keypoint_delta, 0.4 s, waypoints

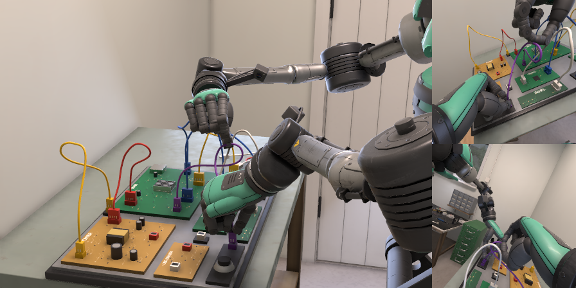R 21 343 992, 19 72 -67, -15 -65 -75, 0, tips 18 38 106, 19 51 108, 6 44 66, -10 42 59, -21 41 54. L 26 449 910, 7 93 37, 97 2 -23, 0, tips 16 -37 125, 17 -52 126, 7 -43 74, -10 -40 66, -22 -39 60. Base. Camera 514, 0 32 95, 100 0 0

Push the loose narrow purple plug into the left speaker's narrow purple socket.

R499501500500502503499497497t500503498i501497498m500500500r500500500l500500499 L501519497506501497497501500t502469485i506532483m500500497r500500497l501499498 B500500500
